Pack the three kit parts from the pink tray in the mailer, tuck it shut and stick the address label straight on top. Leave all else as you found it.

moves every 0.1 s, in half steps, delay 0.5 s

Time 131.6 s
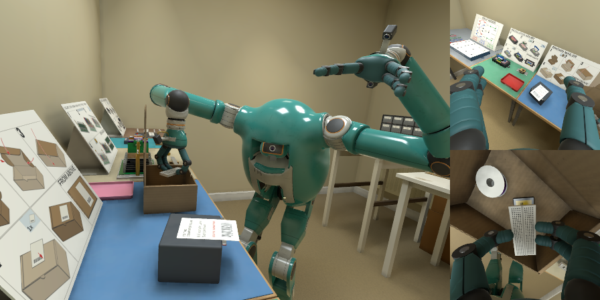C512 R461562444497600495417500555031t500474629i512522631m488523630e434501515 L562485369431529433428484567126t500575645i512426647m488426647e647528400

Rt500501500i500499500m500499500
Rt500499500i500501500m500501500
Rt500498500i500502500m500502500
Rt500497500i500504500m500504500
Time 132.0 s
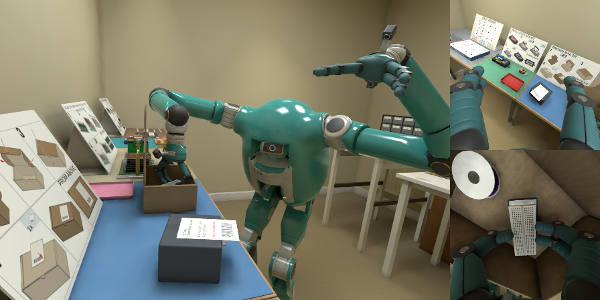C512 R461574444497600495417500555031t500474629i512522631m488523630e434505514 L562485369431529433428484567126t500575645i512426647m488426647e647528400

Rt500495501i500505500m500505500
Rt500496500i500505500m500506500
Rt500498499m500506500
Rt500500499i500502500m500503500
R501490502497498500500t500499500i500503500m500502500
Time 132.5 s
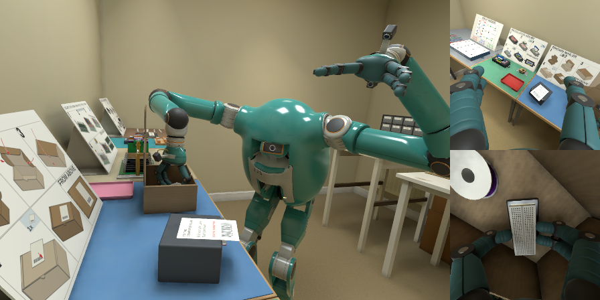C512 R461576444497600495417500555035t500472630i512524631m488524630e433506514 L562485369431529433428484567126t500575645i512426647m488426647e647528400

R499468506491494502500
R496444514487490506500
R493424523482486507500
R492414535478484507500
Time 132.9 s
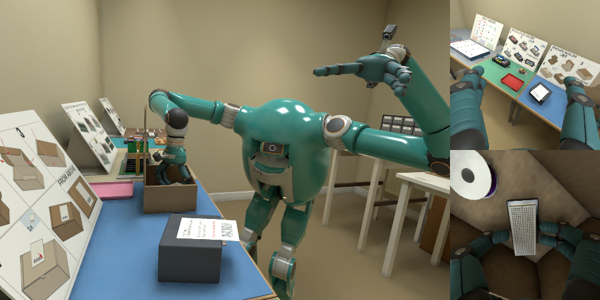C512 R461576444497600495417500555044t500468629i512529631m488530630e433506514 L562485369431529433428484567126t500575645i512426647m488426647e647528400

R491414543476484509500
R491416546476484509500
R489418547478484507500
R485418548478484507500
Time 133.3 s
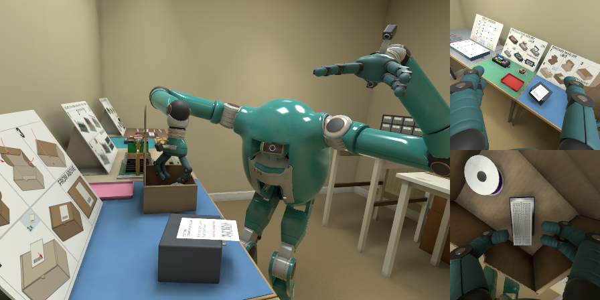C512 R461570445495599489415502552047t500468630i512531631m488531630e433504519 L562485369431529433428484567126t500575645i512426647m488426647e647528400

R480420549476484509500
R473426547476486509500
R464434544478486507500
R456448540479486506500
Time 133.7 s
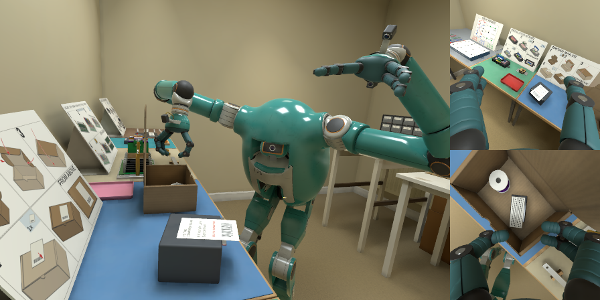C512 R459551453491595471409504541047t500467630i512532631m488531630e432497537 L562485369431529433428484567126t500575645i512426647m488426647e647528400

R451466531484488505500
R458482521488492504500e523512548
R479494509
hold
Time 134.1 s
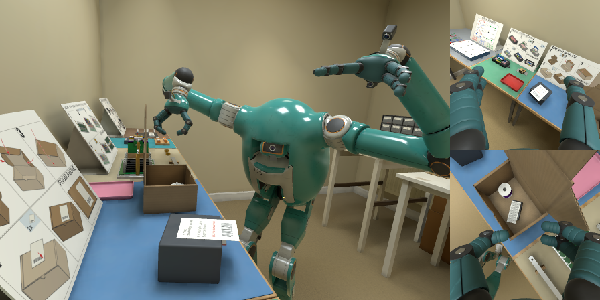C512 R454531465490587451404504528047t500467630i512532631m488531630e437494560 L562485369431529433428484567126t500575645i512426647m488426647e647528400

R500500500500500500500
hold
hold
Rt500499501i500501501m500501501
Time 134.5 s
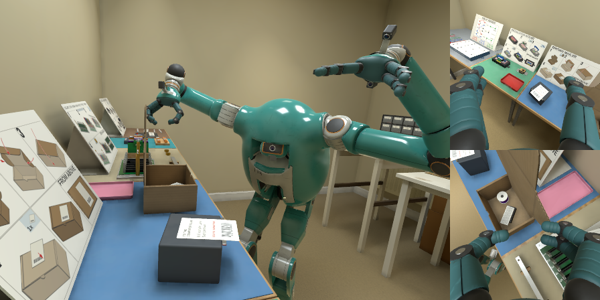C512 R445525471491580441402503520047t500467630i512532631m488531630e444496576 L562485369431529433428484567126t500575645i512426647m488426647e647528400

Rt500492509i500509509m500509509
Rt500479515i500524515m500525515
Rt500465514i500535514m500535514
Rt500469507i500530507m500530507
Rt500480501i500517501
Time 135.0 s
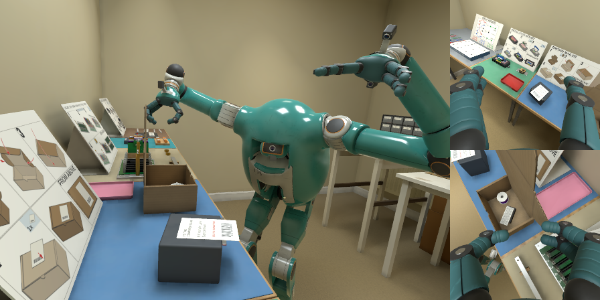C512 R445525471491580441402503520047t500467630i512532631m488531630e444496577 L562485369431529433428484567126t500575645i512426647m488426647e647528400

Rt500491498i500506499m500507499
Rt500497499
Rm500501500
R489496499500498500500t500508500i500493500m500492500
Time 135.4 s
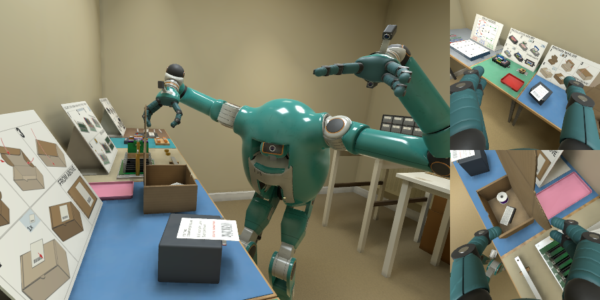C512 R445525471491580441402503520093t500446645i512556646m488556646e444496577 L562485369431529433428484567126t500575645i512426647m488426647e647528400

R469490496498492501500t500513500i500488500m500487500
R444484491497484500500t500511500i500489500m500489500
R422478483496478498500t500508499i500490499m500489499
R412474473496474501500t500506500i500489500m500489500
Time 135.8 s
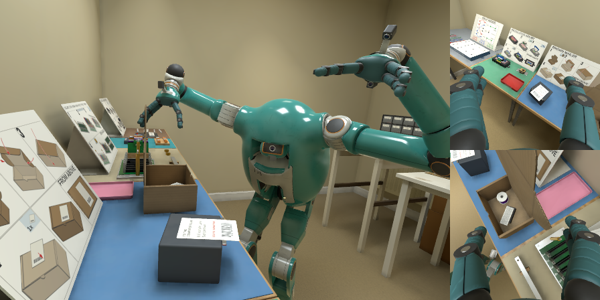C512 R445525471491580441402503520126t500425645i512573647m488574646e444496577 L562485369431529433428484567126t500575645i512426647m488426647e647528400

R411474466496474501500t500506500i500489500m500489500
R417476454496474501500t500506500i500488500m500488500
R426478439494474502500t500507500i500489500m500488500
R439480433494476502500t500508500i500488500m500488500e474492413
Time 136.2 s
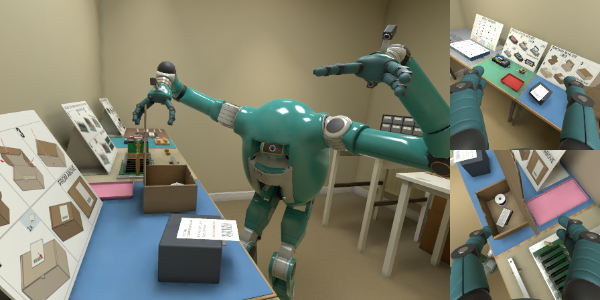C512 R436522469496579439401503511106t500438646i512561647m488561647e444496577 L562485369431529433428484567126t500575645i512426647m488426647e647528400

R454480439496480501500t500508500i500488500m500488500
R471482454496486501500t500509500i500488500m500488500
R487494477t500509500i500488500m500488500
Rt500509500i500488500m500488500
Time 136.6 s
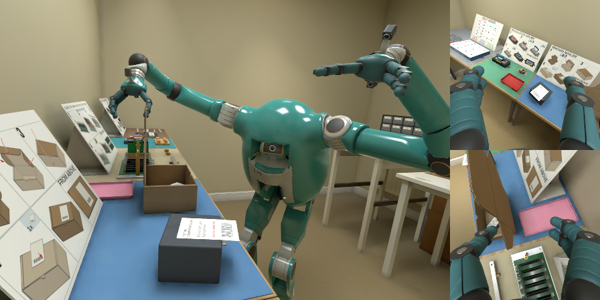C512 R418516461509577437400504491085t500445646i512547647m488547647e438496566 L562485369431529433428484567126t500575645i512426647m488426647e647528400

Rt500511500i500493500m500495500
Rt500512500i500494500m500495500
Rt500512500i500496500m500496500
Rt500506500i500499500m500499500
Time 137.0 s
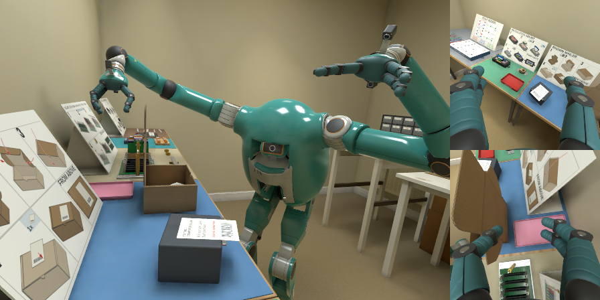C512 R410513449518575436403503477060t500455646i512533647m488533647e434494548 L562485369431529433428484567126t500575645i512426647m488426647e647528400

Rt500503499i500495499m500495499
Rt500505500i500499500m500499500 B500502497
Rt500504499i500497499m500498499 B499506492
Rt500502500i500501500m500501500 B498510487
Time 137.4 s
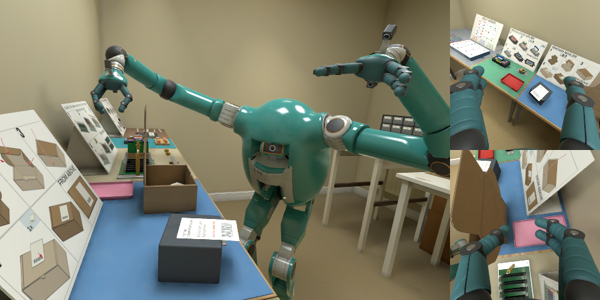C512 R410512449517575436403503477040t500467646i512524647m488525647e434494547 L562485369431529433428484567126t500575645i512426647m488426647e647528400

Rt500501500i500499500m500499500 B498515481
Rt500504499i500497499m500496499 B498519475
Rt500501500i500499500m500500501 B497523470
Ri500502500 B497527466
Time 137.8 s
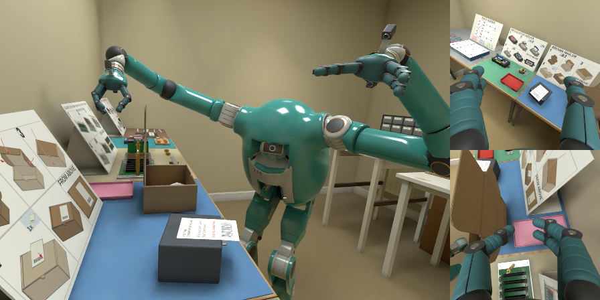C512 R409513450516575436402503478028t500475645i512520646m488521646e434494548 L561485369431529434428484568126t500575645i512426647m488426647e647528400

Rm500502501 B497530462
Rm500501500 B497532459
B496534456
B496536453
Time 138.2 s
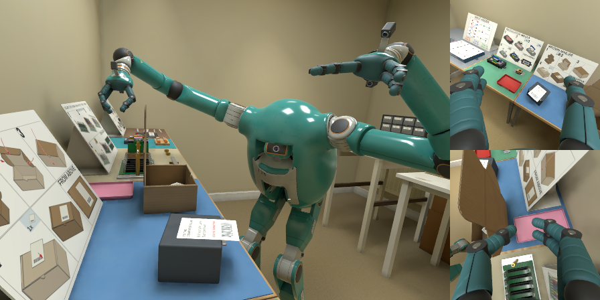C512 R411513457512575435401503484023t500478645i512519646m488519646e441494553 L558485367427529438433484572126t500575645i512426647m488426647e646528393

B496537452
B496538451
B496538451
B497537452
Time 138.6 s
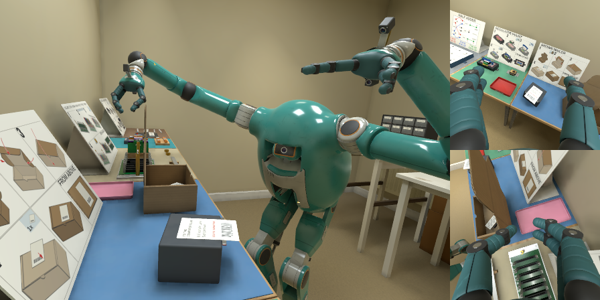C512 R416512470505575434400503496026t500478645i512521646m488521647e456494561 L551485363420529447442484579126t500575645i512426647m488426647e642528379

B497536454
B496535455
B496533458
B497530462
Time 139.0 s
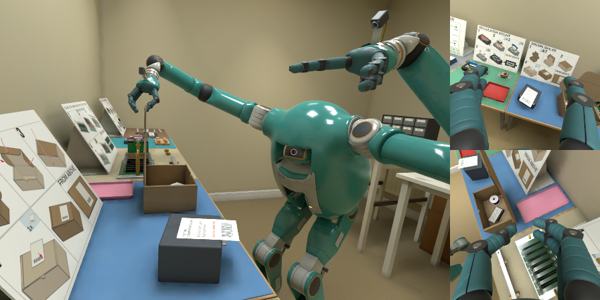C512 R423512483496575434400503509026t500478645i512521646m488521647e477494569 L543485360414529458452484586126t500575645i512426647m488426647e634528362

R498500501 B497526466
B497523470
B498519475
B498515480
